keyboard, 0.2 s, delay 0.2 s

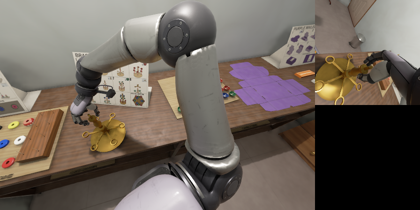R -263 371 204, 0 100 0, -68 0 -73, 32, tips 12 17 105, 20 62 105, 5 62 105, -8 34 52. Base. Head -31 54. Camera 557, 0 81 59, 100 0 0

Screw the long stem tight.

> w1 q9 x23 thumb 1 7 -1 index 0 -4 0 middle 0 -3 0
